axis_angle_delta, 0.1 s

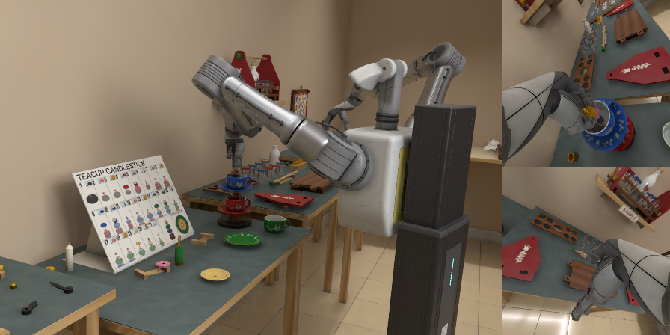R 502 -487 331, 0 0 -100, 100 0 0, 104, tips 9 -10 133, 25 112 135, 7 113 135, -11 113 131. L 644 -33 217, -1 -2 -100, -70 72 0, 22, tips 15 -29 134, 27 -67 136, 7 -68 135, -11 -46 60. Base. Camera -585 1363 570, 63 -76 -19, -76 -65 5

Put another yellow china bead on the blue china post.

left position: 0.0 0.0 0.2; gripper: 2.5; thumb: 0.0 0.3 0.0; index: 0.0 -0.3 0.0; middle: 0.0 -0.4 0.0; ring: 0.0 0.0 0.0
base: 0.0 0.0 0.0
